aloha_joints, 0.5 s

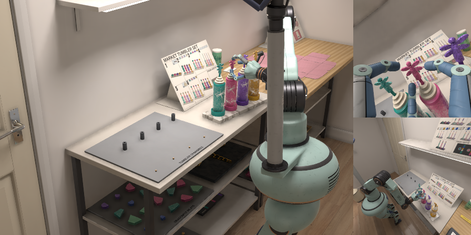R joints 60 47 114 128 86 -11, 453 -424 272, 99 -13 6, -1 -46 -89, 56, tips 0 -36 137, 32 18 137, -31 18 137. Torso joints 312. Base. Camera -618 1521 1057, 53 -72 -44, -81 -59 0
[1.051, 0.816, 1.985, 2.236, 1.509, -0.195, 0.39, 0.000, -0.036, 0.137, 0.032, 0.018, 0.137, -0.031, 0.018, 0.137, 0.312, 0.000, 0.000, 0.000]

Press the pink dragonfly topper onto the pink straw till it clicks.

[1.225, 0.475, 2.168, 1.916, 1.218, 0.042, 0.62, 0.000, -0.052, 0.147, 0.046, 0.027, 0.147, -0.046, 0.026, 0.147, 0.312, 0.000, 0.000, 0.000]
